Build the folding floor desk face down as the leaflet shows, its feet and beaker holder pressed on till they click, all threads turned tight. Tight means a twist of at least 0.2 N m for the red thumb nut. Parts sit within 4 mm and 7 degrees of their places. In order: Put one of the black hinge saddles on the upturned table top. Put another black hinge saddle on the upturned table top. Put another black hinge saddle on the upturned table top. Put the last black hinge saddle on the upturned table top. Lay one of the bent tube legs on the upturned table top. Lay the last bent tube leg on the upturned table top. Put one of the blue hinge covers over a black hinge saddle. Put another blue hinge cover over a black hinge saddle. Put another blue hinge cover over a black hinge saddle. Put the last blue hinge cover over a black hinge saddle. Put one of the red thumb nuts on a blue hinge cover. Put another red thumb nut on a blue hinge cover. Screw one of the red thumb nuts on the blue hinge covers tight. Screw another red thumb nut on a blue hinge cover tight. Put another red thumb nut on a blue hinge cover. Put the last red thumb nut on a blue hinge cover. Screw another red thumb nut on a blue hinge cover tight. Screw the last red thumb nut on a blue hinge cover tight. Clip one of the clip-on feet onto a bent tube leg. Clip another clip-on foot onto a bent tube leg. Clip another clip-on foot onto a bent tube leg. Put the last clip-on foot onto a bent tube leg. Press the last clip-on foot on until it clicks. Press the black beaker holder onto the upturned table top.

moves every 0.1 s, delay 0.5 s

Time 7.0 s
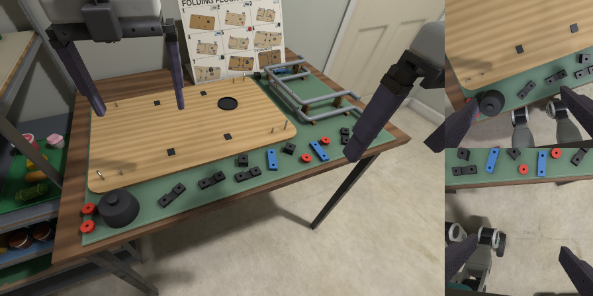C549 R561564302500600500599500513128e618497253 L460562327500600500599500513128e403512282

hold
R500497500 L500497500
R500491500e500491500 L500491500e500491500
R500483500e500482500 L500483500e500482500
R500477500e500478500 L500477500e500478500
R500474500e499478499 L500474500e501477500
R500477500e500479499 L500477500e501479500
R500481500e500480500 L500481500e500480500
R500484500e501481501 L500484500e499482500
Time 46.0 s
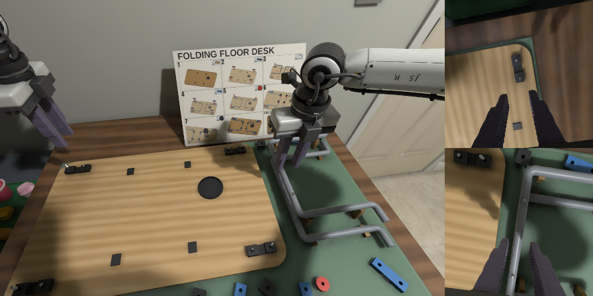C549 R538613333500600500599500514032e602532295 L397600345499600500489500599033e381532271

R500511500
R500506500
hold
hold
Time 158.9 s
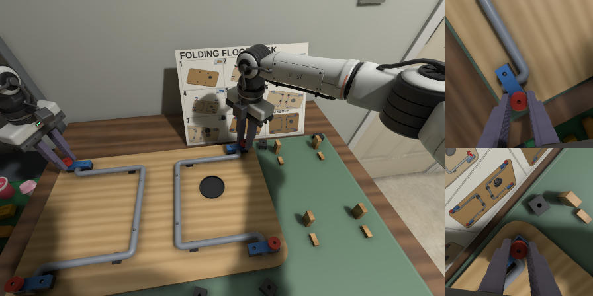C549 R514625363500600501557501418025e566546309 L384625346499600501466501406026e381543271

R500500500500552500500 L500500500500552500500
R500500500500552500500 L500500500500552500500
R500500501500552500500 L500500500500552500500
R500500501500552500500 L500500500500552500500
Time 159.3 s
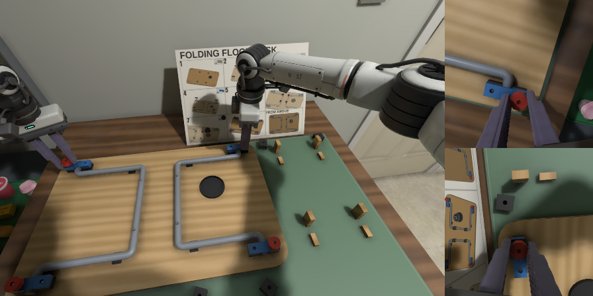C549 R514625363500600501482501402025e566546309 L384625346500600501409501458026e381543271

R500500501500552500500 L500500500500552501500
R500500501500552500500 L500500500500552501500
R501500501500552500500 L500500500500552500500
R501500501500552500500 L500500500500552500500
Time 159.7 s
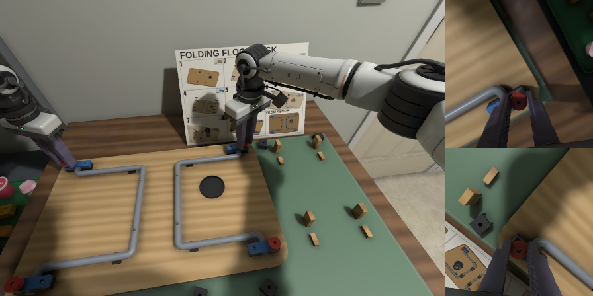C549 R514625363501600500417501444025e565547309 L385625346501600501406501535026e381544271

R501500501500552500500 L500500500500552500500
R501500501500552499500 L500500500500552500500
R501500500500552499500 L499500500500552500500e501497502
R501500500500552500500 L499500500500552500500
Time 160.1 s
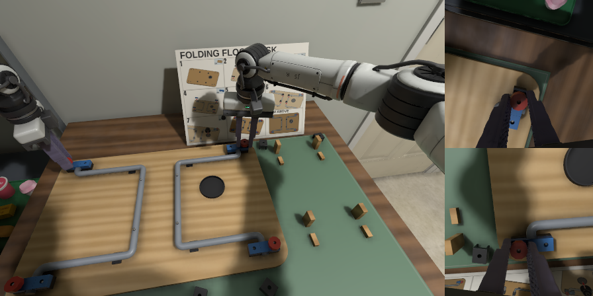C549 R514625363501600499402501519025e565547309 L385625346501600500459501591026e381545272

R501500500500552500500 L499500500500552500500
R501500500500552499500 L499500500500552500500
R501500500500550499510e499497501 L499500501500550500510
R501500500500537500508 L499500501500537500508
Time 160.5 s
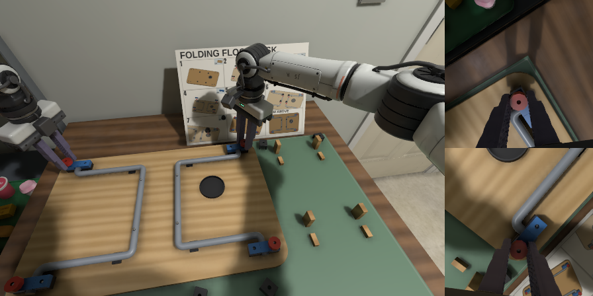C549 R514625363500600499445501583025e565547309 L385625346501600499536500593026e381545272

R501500500500522500500 L500500501500522500500
R501500500500510499500 L500500500500510500500
R501500500500499499500 L499500500501499500500
R500500499500478500500 L500500500500478500500
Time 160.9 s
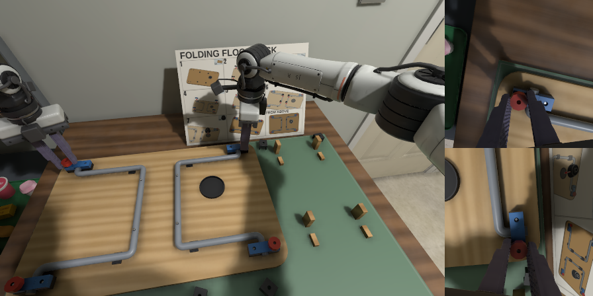C549 R514625363499600499520501598025e565548309 L385625346500600499592500540026e382545272

R500500499499458500500 L500500500500458500500
R500500500499449500500 L501500500500450500500
R499500500500448500500 L500501500500448500500
R499500500500448500500 L500500500500448500500
